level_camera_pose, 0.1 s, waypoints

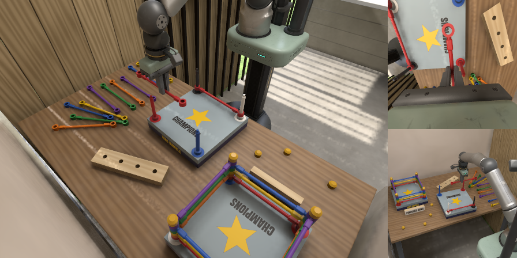R -105 469 595, 1 100 0, -70 1 -71, 8. Base. Camera 654, -2 74 67, 100 2 0
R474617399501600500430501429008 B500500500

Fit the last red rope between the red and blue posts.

R480611386500600500432500427000 B500501500
